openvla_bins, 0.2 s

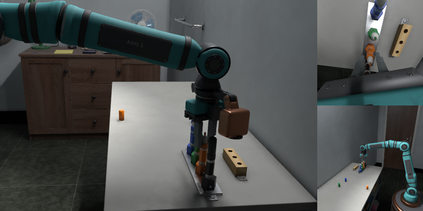R 125 99 885, -3 95 32, 87 -13 47, 32. Camera 478, 3 -95 -32

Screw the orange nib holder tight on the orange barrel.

128 128 128 128 128 126 36
